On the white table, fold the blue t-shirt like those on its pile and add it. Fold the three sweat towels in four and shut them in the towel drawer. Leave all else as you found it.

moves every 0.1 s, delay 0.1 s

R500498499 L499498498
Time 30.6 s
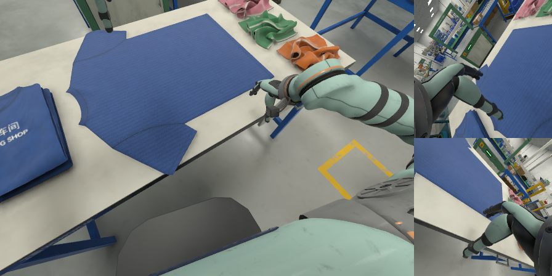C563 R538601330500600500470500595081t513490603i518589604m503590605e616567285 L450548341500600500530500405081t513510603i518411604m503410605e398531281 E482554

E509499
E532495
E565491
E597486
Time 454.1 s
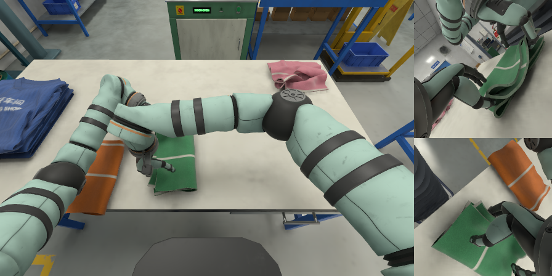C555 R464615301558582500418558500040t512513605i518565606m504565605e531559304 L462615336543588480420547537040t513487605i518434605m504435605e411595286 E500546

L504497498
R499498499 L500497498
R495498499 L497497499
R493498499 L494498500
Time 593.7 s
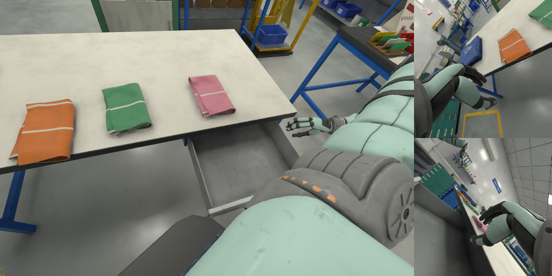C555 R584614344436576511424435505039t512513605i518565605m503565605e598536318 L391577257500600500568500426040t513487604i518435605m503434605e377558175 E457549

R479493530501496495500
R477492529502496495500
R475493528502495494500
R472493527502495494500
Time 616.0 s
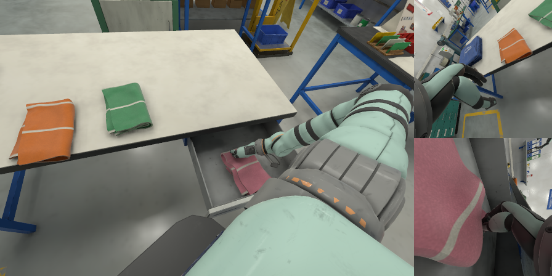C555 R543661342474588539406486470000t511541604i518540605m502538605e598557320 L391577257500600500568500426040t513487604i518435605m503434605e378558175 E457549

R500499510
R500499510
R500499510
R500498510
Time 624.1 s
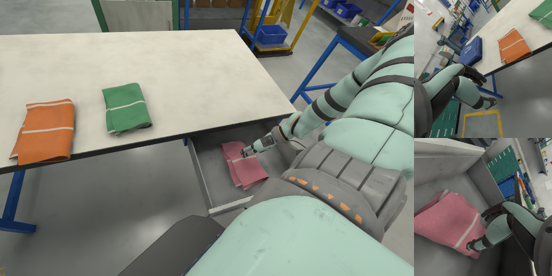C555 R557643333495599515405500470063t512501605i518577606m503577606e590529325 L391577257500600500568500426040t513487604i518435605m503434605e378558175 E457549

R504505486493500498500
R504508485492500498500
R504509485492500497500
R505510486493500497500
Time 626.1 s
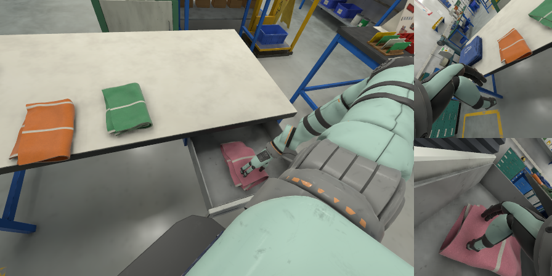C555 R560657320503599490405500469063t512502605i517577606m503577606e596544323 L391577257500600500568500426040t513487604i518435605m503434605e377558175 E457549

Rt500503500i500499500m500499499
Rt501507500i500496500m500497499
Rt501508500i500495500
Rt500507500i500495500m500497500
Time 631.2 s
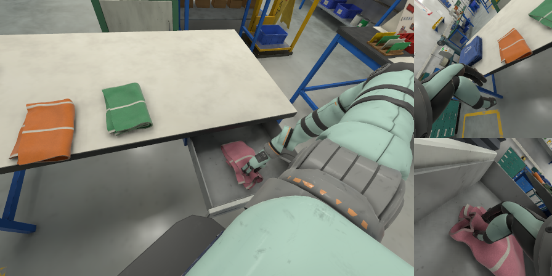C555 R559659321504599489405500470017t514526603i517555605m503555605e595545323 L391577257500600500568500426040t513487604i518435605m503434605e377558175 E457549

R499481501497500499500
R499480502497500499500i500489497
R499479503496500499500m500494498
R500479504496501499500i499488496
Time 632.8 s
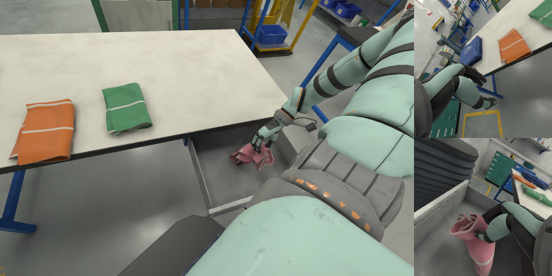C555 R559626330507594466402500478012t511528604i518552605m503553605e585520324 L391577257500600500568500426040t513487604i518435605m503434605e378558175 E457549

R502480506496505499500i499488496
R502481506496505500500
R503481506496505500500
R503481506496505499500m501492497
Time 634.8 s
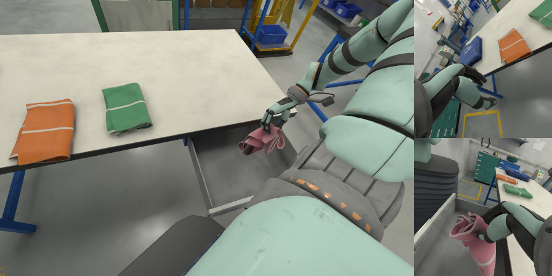C555 R562608336502588453400500495012t510528603i517551605m504552606e580510322 L391577257500600500568500426040t513487604i518435605m503434605e378558175 E457549

hold
hold
R503494500500503500500
R507489501501506500500
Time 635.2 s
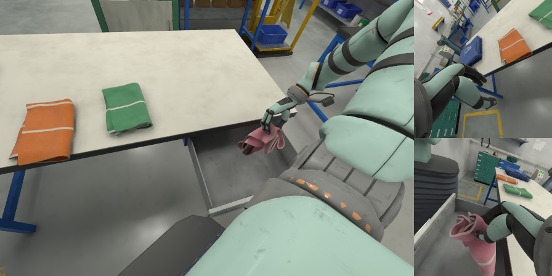C555 R562608336502588453400500496012t510528603i517551605m504552606e580510322 L391577257500600500568500426040t513487604i518435605m503434605e378558175 E457549

R512484501501509500500
R516480501501512500500
R519478502501514500500
R521478503501515500500t505517494
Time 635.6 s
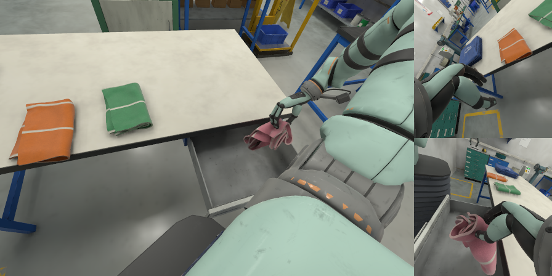C555 R568601338495589455401500511011t509528603i517551605m504553606e578505319 L391577257500600500568500426040t513487604i518435605m503434605e378558175 E457549

R523480504501516500500
R523483504500516500500
R524487505500516500500
R525492506501516500500
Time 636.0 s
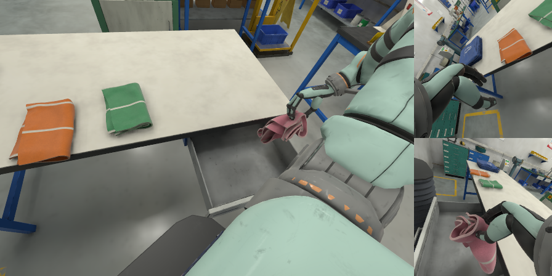C555 R577593340484590458406500535011t508528603i517551605m504553606e576501316 L391577257500600500568500426040t513487604i518435605m503434605e378558175 E457549

R527496506501515499500
R530498507501515498500
R533499509502516498500
R535500510502516499500
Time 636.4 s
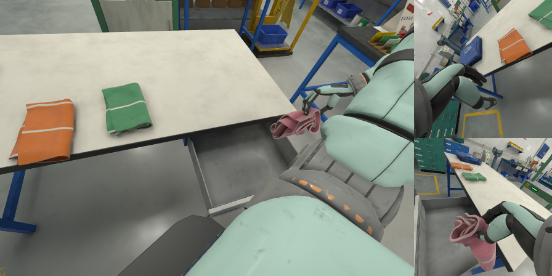C555 R590592344476590465418500557011t507528603i517550605m504553606e579503316 L391577257500600500568500426040t513487604i518435605m503434605e377558175 E457549

R537500510501516499500
R537501510501516498500
R535501510502516498500
R532501509502516498500t508517495
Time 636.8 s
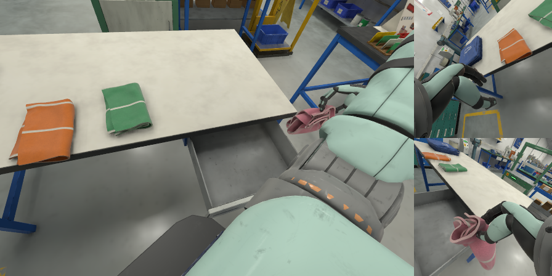C555 R606593349470591473434500575010t506529603i517550605m504553606e584510318 L391577257500600500568500426040t513487604i518435605m503434605e377558175 E457549

R527502508502516498500
R522503507502515498500
R516505505502513498500i500490496m500491496
R511509503501511497500t509517494
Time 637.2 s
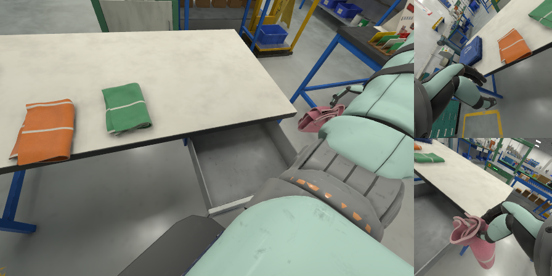C555 R617594354467593482453500588009t505529603i517550605m504553606e588517320 L391577257500600500568500426040t513487604i518435605m503434605e377558175 E457549

R507517503501509497500
R505526504502507497500
R504530504502506497500
R502529503501505497500
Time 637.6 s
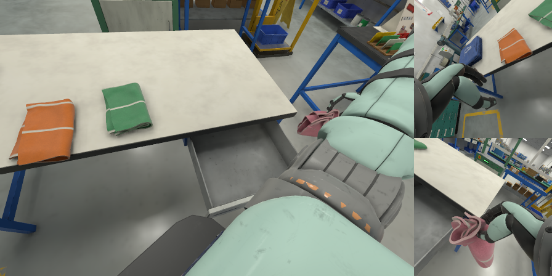C555 R620604356469594488464500593009t505530603i518549604m505553606e590521321 L391577257500600500568500426040t513487604i518435605m503434605e377558175 E457549

R501523502501504498500
R500516501501503498500
R500507499
hold
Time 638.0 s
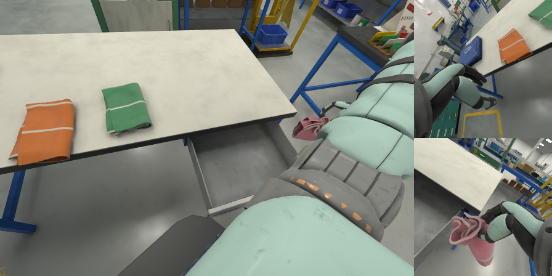C555 R620614358470595491469500595009t505530603i518549604m505553606e592526321 L391577257500600500568500426040t513487604i518435605m503434605e377558175 E457549

R500498498500501500500
hold
R500498499
hold
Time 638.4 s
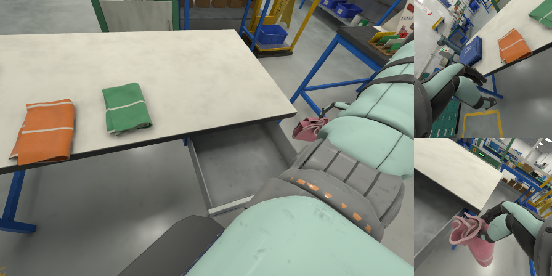C555 R620614358470595491469500595009t505530603i518549604m505553606e592527321 L391577257500600500568500426040t513487604i518435605m503434605e377558175 E457549

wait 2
R499498499
R496499498
R493499496500500499500
R489499495
R485499494501500499500
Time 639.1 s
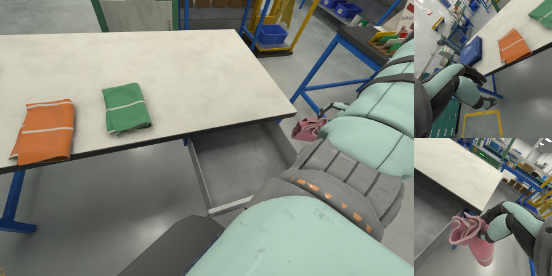C555 R619615357471595491469500595009t505530603i518549604m505553606e591525321 L391577257500600500568500426040t513487604i518435605m503434605e377558175 E457549

R483500493501500499500
R481501493501500499500
R481502493500500499500
R481502493500500499500
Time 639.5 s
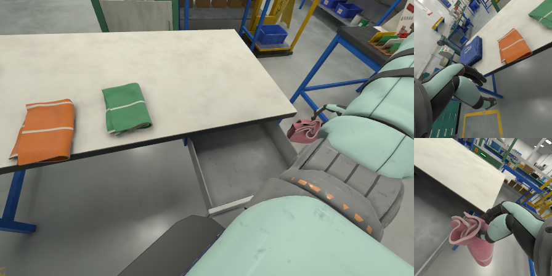C555 R611616355473596492469499595009t505530603i518549604m505553606e589520321 L391577257500600500568500426040t513487604i518435605m503434605e377558175 E457549

R481502493500500499500
R481502492500500499500
R481502492501500499500
R481503493501500498500
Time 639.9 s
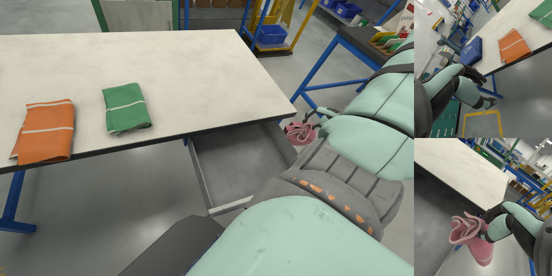C555 R603618352475596492469500595009t505530603i518549604m505553606e587516320 L391577257500600500568500426040t513487604i518435605m503434605e377558175 E457549

R481503493
R481503493500500499500
R481504493500500498500
R481504493501500498500
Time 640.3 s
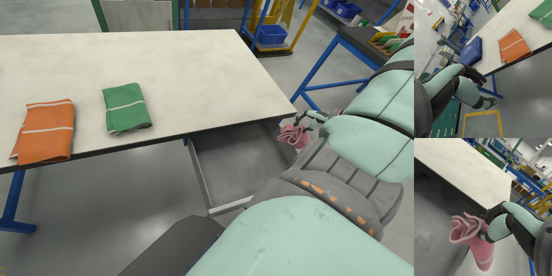C555 R594620349477597493469500595009t505530603i518549604m505552606e586513319 L391577257500600500568500426040t513487604i518435605m503434605e377558175 E457549

R482504493
R482505492500500499500
R481506492500500498500
R482506493501500498500m499491497
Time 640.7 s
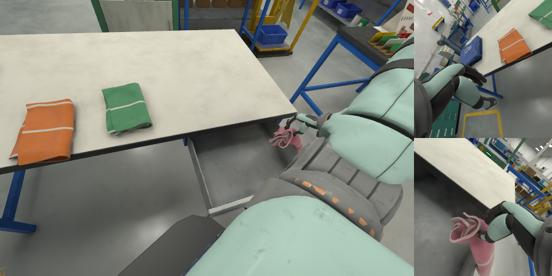C555 R586623347480598494469500595009t505530603i518549604m505552606e585512318 L391577257500600500568500426040t513487604i518435605m503434605e377558175 E457549

R483505494
R485504494500500499500
R489503495i499490496
R492502496500500499500e504502498
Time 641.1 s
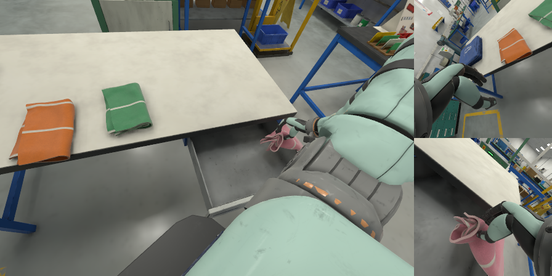C555 R579626344482598495469500595009t505529603i518549604m504552606e586512318 L391577257500600500568500426040t513487604i518435605m503434605e377558175 E457549

hold
hold
R501499499
hold
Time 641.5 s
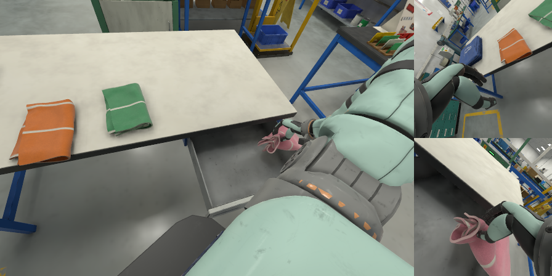C555 R576627344483598494469500595009t505529603i517549604m504552606e587513318 L391577257500600500568500426040t513487604i518435605m503434605e377558175 E457549

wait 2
R500498499
hold
R498499499
R495500498
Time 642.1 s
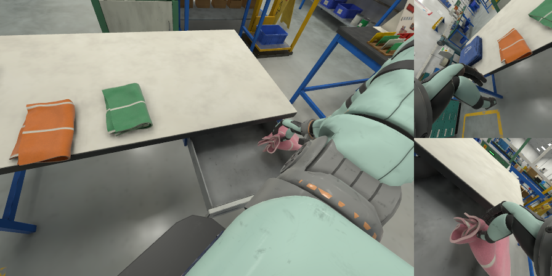C555 R576627343483598494469500595009t505529603i517549604m504552606e587513318 L391577257500600500568500426040t513487604i518435605m503434605e377558175 E457549

R492502497501501499500
R488503496
R485504495500500499500
R483505494500500498500
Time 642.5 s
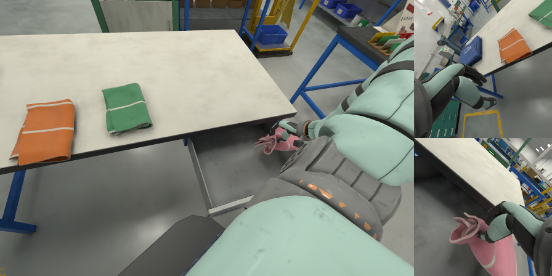C555 R572629343485599495470500595009t505529603i517549604m504552606e587514319 L391577257500600500568500426040t513487604i518435605m503434605e377558175 E457549

R481505494501500498500
R481505494
R481505495500500499500
R481505495500500499500t509518494
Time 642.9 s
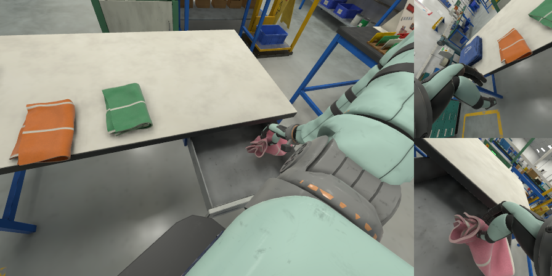C555 R565632341487599496469500595009t505529603i517549604m504552606e588517320 L391577257500600500568500426040t513487604i518435605m503434605e378558175 E457549

R482505495501500499500m500491496
R482505494501500498500
R481504495
R481504495501500499500
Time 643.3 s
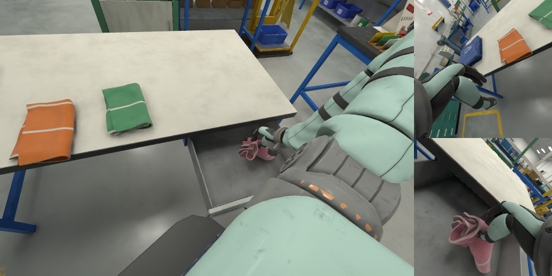C555 R556635339489599497469500595009t505529603i517549604m504552606e589521322 L391577257500600500568500426040t513487604i518435605m503434605e378558175 E457549

R481504495501500498500
R481504495
R481504496501500498500
R481504496501500498500
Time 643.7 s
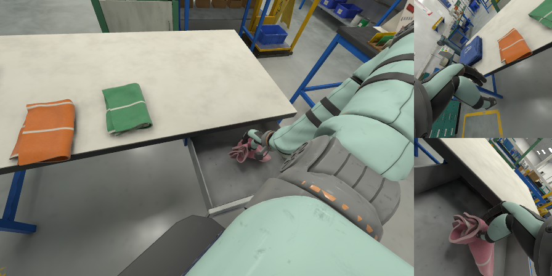C555 R548637337491600497469500595009t505529603i517549604m504552606e590528324 L391577257500600500568500426040t513487604i518435605m503434605e378558175 E457549

R481503496501500498500
R480503496
R480503496501500498500
R481503497
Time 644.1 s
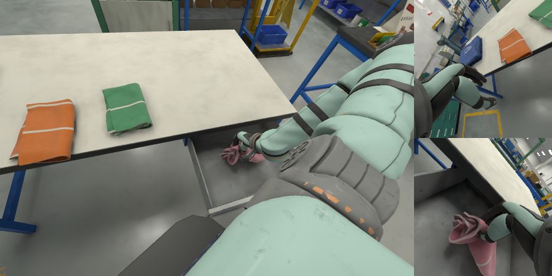C555 R539640336495600499469500595009t505529603i517549604m504552606e590536327 L391577257500600500568500426040t513487604i518435605m503434605e378558175 E457549

R481504497500500498500
R480503497501501498500
R481503497
R483503497501500499500
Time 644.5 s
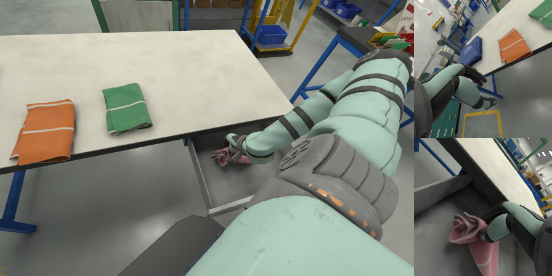C555 R529642334498600500470500595009t505529603i517549604m504552606e588548330 L391577257500600500568500426040t513487604i518435605m503434605e378558175 E457549

R486501498501500498500
R489500498
R493500498
hold
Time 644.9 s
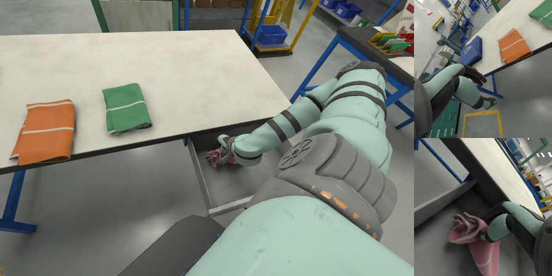C555 R523643334500600500470500595009t505529603i517549604m504552606e586554332 L391577257500600500568500426040t513487604i518435605m503434605e378558175 E457549

hold
hold
hold
R500500501501500500500
R499501503503500501500
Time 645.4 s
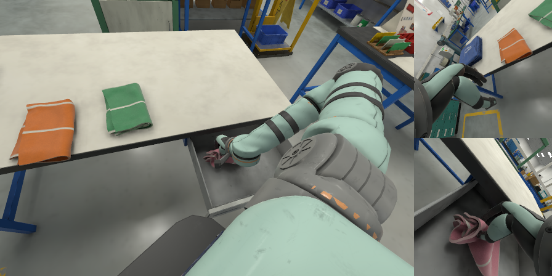C555 R523643334500600501469499595009t505529603i517549604m504552606e586554332 L391577257500600500568500426040t513487604i518435605m503434605e378558175 E457549

R498502504506500502500
R498504505507500502500
R498505505508500502500
R498505504509500503500
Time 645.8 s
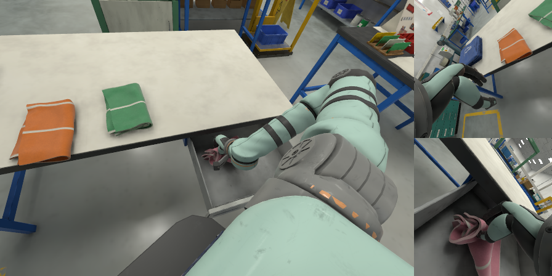C555 R522645336497600509469490595009t505529603i517549604m503552606e586558332 L391577257500600500568500426040t513487604i518435605m503434605e378558175 E457549

R499506502509500503500
R499506500509500503500i500490496
R499505499507500502500
R500505498
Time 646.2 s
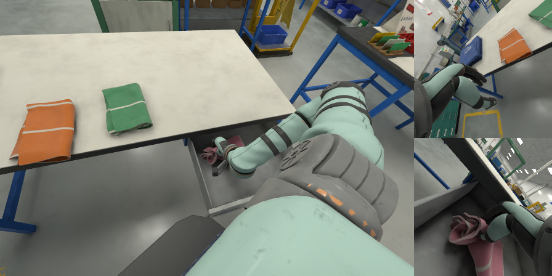C555 R521649338493597522470477593008t506529603i518549604m503552606e585565330 L391577257500600500568500426040t513487604i518435605m503434605e378558175 E457549

R501506496
R502506494499500500500
R502505492498500500500
R502505492497500499500
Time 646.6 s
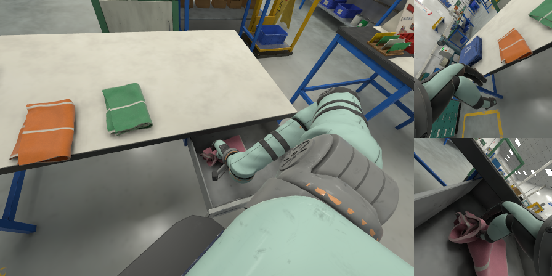C555 R521652336493597522470477592008t506529603i518549604m503551606e585569329 L391577257500600500568500426040t513487604i518435605m503434605e378558175 E457549

R502505493496500499500
R502504493496500499500
R502504493496501498500e496500504
R502504493495501498500e496499504
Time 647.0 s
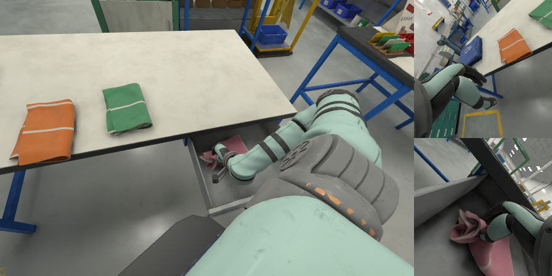C555 R522654333495598517470483594008t506529603i518549604m503551606e585570329 L391577257500600500568500426040t513487604i518435605m503434605e378558175 E457549

R502504493495500499500
R502504493495500499500
R503504493495500498500
R502504494495500498500
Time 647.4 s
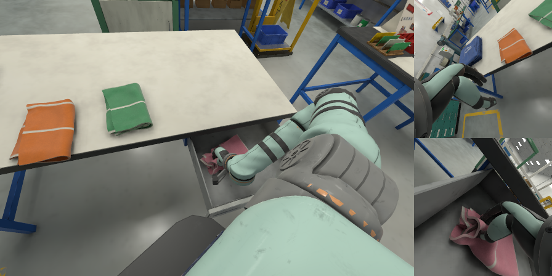C555 R523657330497600509470490595008t506529604i518548604m503551605e584570330 L391577257500600500568500426040t513487604i518435605m503434605e378558175 E457549

R502505494495500498500
R502505495495500499500
R502504496496500499500
R502502497
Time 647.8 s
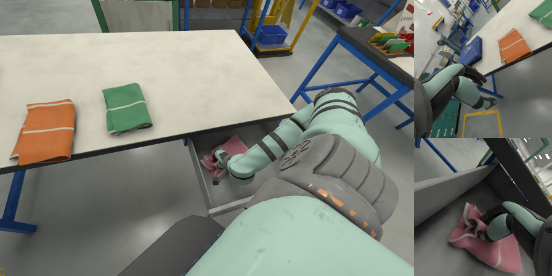C555 R524659328499600502469498595008t507529604i518548604m503550605e584570330 L391577257500600500568500426040t513487604i518435605m503434605e378558175 E457549

R501501498
R501501498499500500500
hold
hold
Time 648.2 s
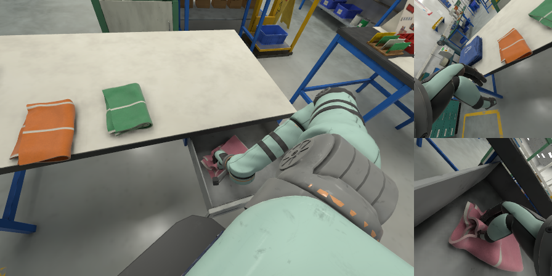C555 R524659327500600501469499595008t507529604i518548604m503550605e584570330 L391577257500600500568500426040t513487604i518435605m503434605e378558175 E457549

R500500501i499491497
R500499502t506510497i499498499m500499499
R500499502t506493500i500511501m500511500
R499500503t506482500i500520501m500519500
R499500503t505480501i500521501m500518501
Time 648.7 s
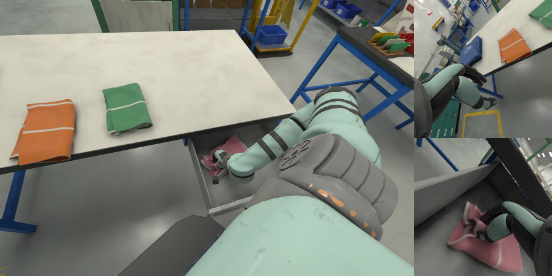C555 R524659328500600500469500595012t508527604i518551604m503552605e584569331 L391577257500600500568500426040t513487604i518435605m503434605e378558175 E457549

R499499503t503481500i500518500m500516500
R500499503t501490500i499513499m500511500
R500500503t500498500i500509499
R499500503t499502500
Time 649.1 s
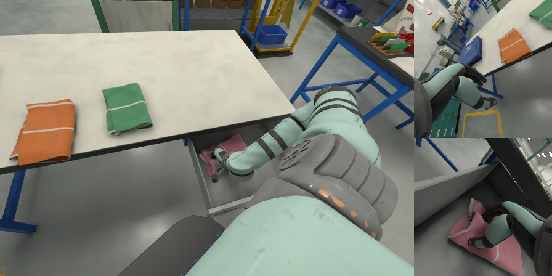C555 R523659329500600500469500595053t514507604i518572605m503572605e584569331 L391577257500600500568500426040t513487604i518435605m503434605e378558175 E457549

R499499503t499506500i500497501m500500501
R499499503t500510500i500491501m500496501
R499499503t501515498i500487500m500493500
R500500503t501514498i500488499m500494499
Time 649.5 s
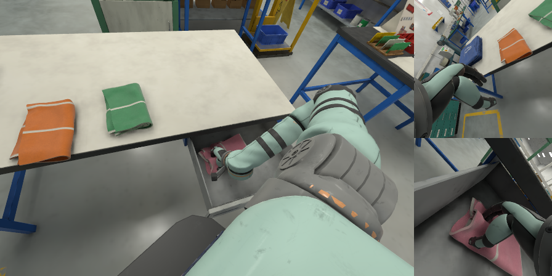C555 R523659330500600500469499595049t513511604i518572605m503573605e583569331 L391577257500600500568500426040t513487604i518435605m503434605e378558175 E457549

R500500502t500508499m500495500
Rt500502500i500495500m500496500
Rt499499501
Rt499498501
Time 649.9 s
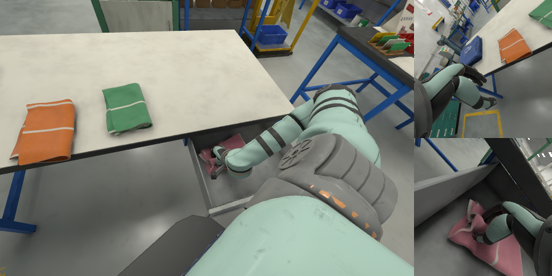C555 R523659331500600501469499595028t513523603i518562605m503564604e583568331 L391577257500600500568500426040t513487604i518435605m503434605e378558175 E457549

Ri500499500m500499501
hold
Rt500499500m500499501
hold
Rt500499500
R501499499t500499500
R501495499
R501489499t500499500
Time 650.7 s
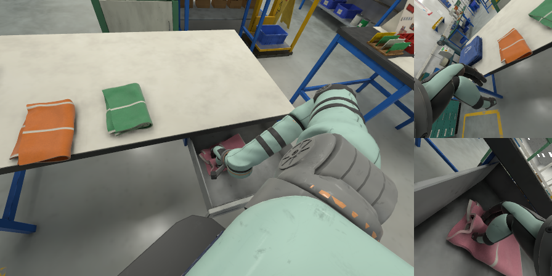C555 R523659331500600501469499595029t513520604i518561605m503563605e583568331 L391577257500600500568500426040t513487604i518435605m503434605e378558175 E457549

R501483499
R502479499
R503478500500496500500
R505480500500491500500t500495501i500503501m500501500
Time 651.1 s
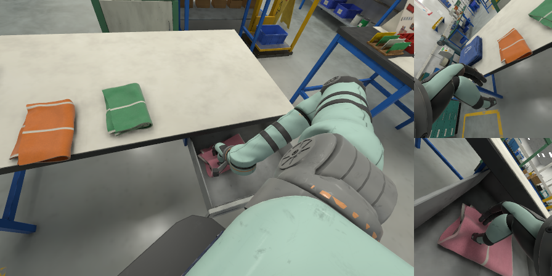C555 R523651331500600500468500595030t513520604i518561605m503563605e584563332 L391577257500600500568500426040t513487604i518435605m503434605e378558175 E457549

R508481501500488500500t500490501i500508501m500507500
R512482502500487500500t500490500i500508500
R515483502500487500500
R518484503500487500500
